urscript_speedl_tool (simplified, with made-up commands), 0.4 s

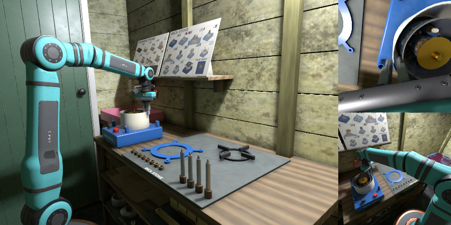R -140 229 1253, -1 100 0, -91 0 42, 12. Camera 391, -1 18 98, 100 4 0

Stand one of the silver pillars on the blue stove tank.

speedl(in_tool([0.059, -0.054, -0.069, 0.00, 0.00, -0.04]), a=5)
rq_move(226)
